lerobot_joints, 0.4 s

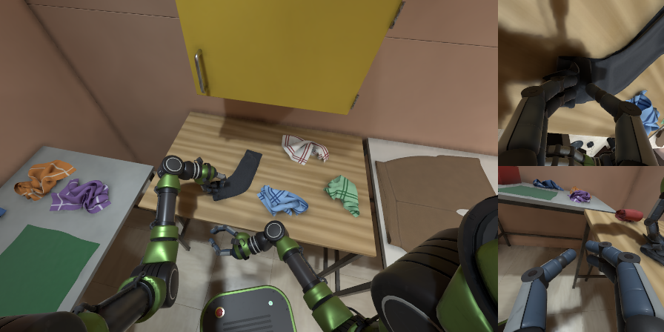R joints -18 -17 95 72 -80 -13, 367 80 800, 48 85 -21, 87 -42 26, 14, tips 0 -16 145, 12 15 147, -12 15 147. L joints -4 14 86 57 -84 105, 570 50 814, 4 -32 -95, 16 -93 32, 12, tips 0 15 144, 12 -14 146, -12 -13 146. Torso joints 600. Base. Head -9 54. Camera 104 -10 1595, 57 -9 -81, -15 -99 0
{"right_j1.pos": -18.4, "right_j2.pos": -17.1, "right_j3.pos": 95.3, "right_j4.pos": 72.5, "right_j5.pos": -80.1, "right_j6.pos": -12.9, "right_grip.pos": 11, "right_thumb_x.pos": 0.0, "right_thumb_y.pos": -15.8, "right_thumb_z.pos": 145.4, "right_index_x.pos": 11.5, "right_index_y.pos": 15.1, "right_index_z.pos": 146.7, "right_middle_x.pos": -11.5, "right_middle_y.pos": 15.1, "right_middle_z.pos": 146.8, "left_j1.pos": -4.1, "left_j2.pos": 13.6, "left_j3.pos": 85.6, "left_j4.pos": 57.0, "left_j5.pos": -83.6, "left_j6.pos": 105.4, "left_grip.pos": 9, "left_thumb_x.pos": 0.0, "left_thumb_y.pos": 15.1, "left_thumb_z.pos": 144.3, "left_index_x.pos": 11.5, "left_index_y.pos": -14.0, "left_index_z.pos": 145.6, "left_middle_x.pos": -11.5, "left_middle_y.pos": -13.2, "left_middle_z.pos": 145.6, "t1.pos": 599.6, "forward.pos": 0.0, "left.pos": 0.0, "turn_left.pos": 0.0, "pan.pos": -8.7, "tilt.pos": 54.5}

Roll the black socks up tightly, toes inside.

{"right_j1.pos": -18.4, "right_j2.pos": -17.1, "right_j3.pos": 95.3, "right_j4.pos": 72.5, "right_j5.pos": -80.0, "right_j6.pos": -13.0, "right_grip.pos": 11, "right_thumb_x.pos": 0.0, "right_thumb_y.pos": -16.6, "right_thumb_z.pos": 146.0, "right_index_x.pos": 11.5, "right_index_y.pos": 15.2, "right_index_z.pos": 146.8, "right_middle_x.pos": -11.5, "right_middle_y.pos": 14.6, "right_middle_z.pos": 146.9, "left_j1.pos": -12.6, "left_j2.pos": 17.7, "left_j3.pos": 86.4, "left_j4.pos": 35.1, "left_j5.pos": -88.1, "left_j6.pos": 116.3, "left_grip.pos": 5, "left_thumb_x.pos": 0.0, "left_thumb_y.pos": 10.3, "left_thumb_z.pos": 142.7, "left_index_x.pos": 11.5, "left_index_y.pos": -10.1, "left_index_z.pos": 144.8, "left_middle_x.pos": -11.5, "left_middle_y.pos": -9.8, "left_middle_z.pos": 144.7, "t1.pos": 599.6, "forward.pos": 0.2, "left.pos": 0.1, "turn_left.pos": 0.0, "pan.pos": -8.7, "tilt.pos": 54.4}
